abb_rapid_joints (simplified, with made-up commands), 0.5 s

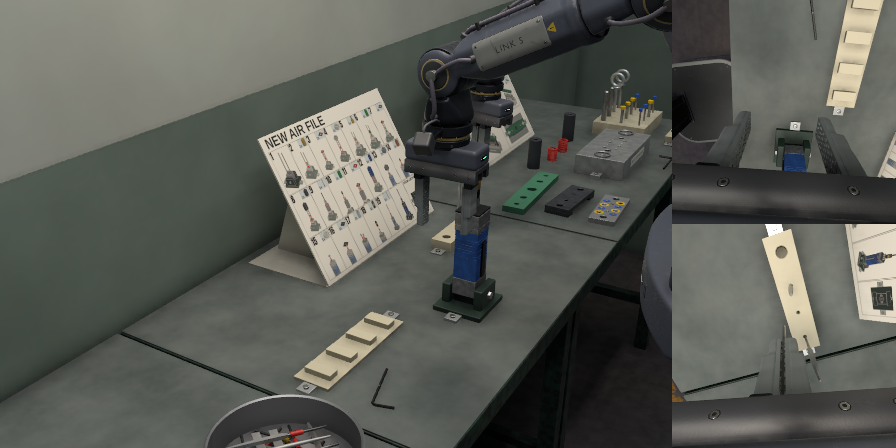R joints -12 37 -21 89 -6 52 -68, 519 -239 173, 2 4 -100, 92 -39 0, 2. L joints 6 22 10 98 -27 64 -86, 457 248 241, -1 0 -100, 98 -19 -1, 60. Torso joints 542. Base. Camera 179 1306 721, 36 -84 -41, -92 -39 -2
T_ROB_R: MoveAbsJ [-12.0,37.1,-20.6,89.5,-6.4,52.5,-68.1], v10, fine, tool0;
T_ROB_R: g_MoveTo 2.0;
T_ROB_L: MoveAbsJ [6.5,22.1,9.9,98.0,-26.6,64.1,-85.5], v10, fine, tool0;
T_ROB_L: g_MoveTo 59.8;
Set_torso [542.2];
Set_base [0.0,0.0,0.0];

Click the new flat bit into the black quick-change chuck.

T_ROB_R: MoveAbsJ [-27.2,24.7,-26.6,90.4,-8.4,66.8,-39.3], v300, fine, tool0;
T_ROB_R: g_MoveTo 0.0;
T_ROB_L: MoveAbsJ [6.5,22.2,9.9,97.9,-26.6,64.1,-85.5], v10, fine, tool0;
Set_base [-0.1,-0.2,0.0];
